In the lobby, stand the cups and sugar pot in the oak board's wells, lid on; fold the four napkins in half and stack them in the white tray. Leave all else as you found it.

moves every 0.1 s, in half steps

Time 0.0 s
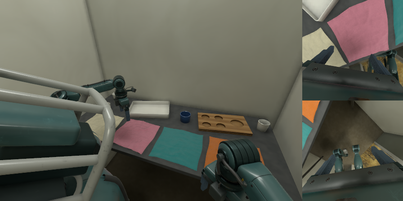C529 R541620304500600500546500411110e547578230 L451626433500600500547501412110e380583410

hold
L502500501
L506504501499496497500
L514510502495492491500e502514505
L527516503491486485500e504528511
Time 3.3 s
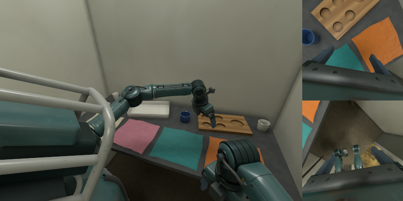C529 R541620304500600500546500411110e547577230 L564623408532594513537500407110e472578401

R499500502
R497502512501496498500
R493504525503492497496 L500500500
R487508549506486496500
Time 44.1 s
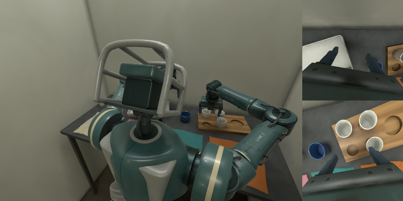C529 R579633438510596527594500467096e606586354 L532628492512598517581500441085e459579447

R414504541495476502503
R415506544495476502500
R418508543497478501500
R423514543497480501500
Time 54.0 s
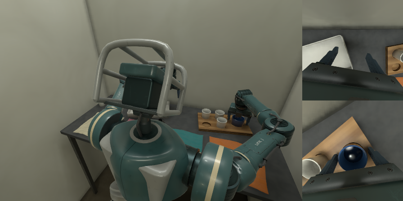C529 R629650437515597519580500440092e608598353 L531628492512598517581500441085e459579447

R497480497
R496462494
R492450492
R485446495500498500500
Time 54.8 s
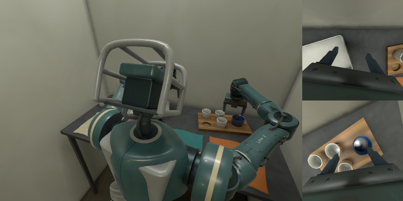C529 R616633440514596522585500447086e607590353 L531628492512598517581500441085e459579447

R421484542505482498497
R417494545505480498497
R416500546505480498497
R418504547505480498497e471496537
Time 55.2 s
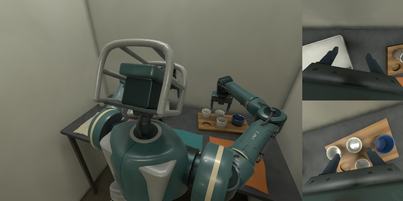C529 R599632449513595528591500459080e603589359 L532628492512598517581500441085e459579447

R418504547507480499497e470492535
R419502545507482499497e468500538
R419504545505482498497e463504540
R422504544505482498497
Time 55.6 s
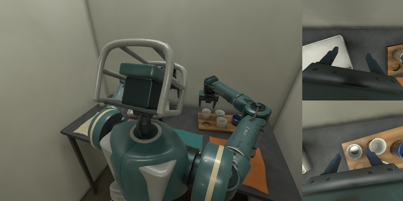C529 R582633459510594533596500472074e595588368 L532628492512598517581500441085e459579447

R428502540505482498497
R445500531504486500497
R467502521502492501497
R485502509502496501497
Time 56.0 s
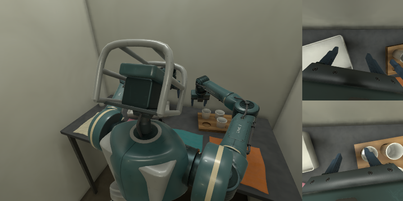C529 R572633465507593536598500481068e589589374 L532628492512598517581500441085e459579447

R495500502502498501497
R503498499500500500497
R503500499500500500497
R500500500500500500497
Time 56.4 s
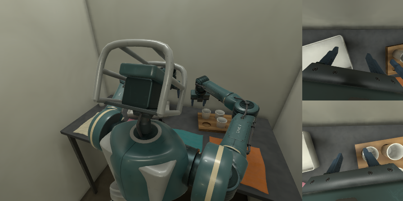C529 R572633465507593537598500481062e589589374 L532628492512598517581500441085e459579447

R500500500500500500497
R500500500500500500497
R500500500500500500497
R500500500500500500497
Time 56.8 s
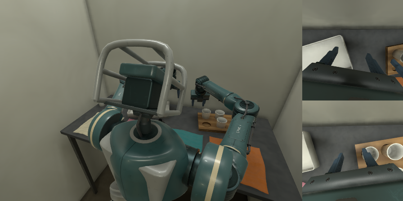C529 R572633465507593537598500481056e589589374 L532628492512598517581500441085e459579447

R500500500500500500497
R500500500500500500497
R500500500500500500497
R500500500500500500497
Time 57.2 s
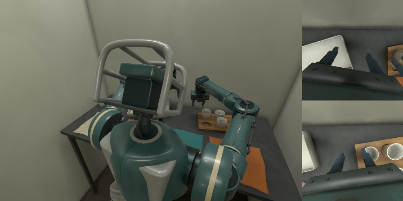C529 R572633465507593537598500481050e589589374 L531628492512598517581500441085e459579447

R500500500500500500497
R500500500500500500497
R500500500500500500497 B500502502
B499507507
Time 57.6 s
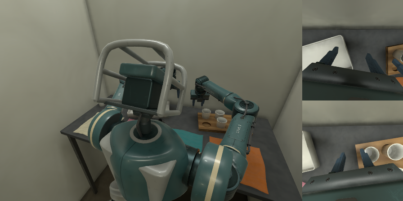C529 R571633466507593537598500482045e588589374 L531628493512598517581500441085e459579447

B497514514
B495521521
B494526526
B493530530
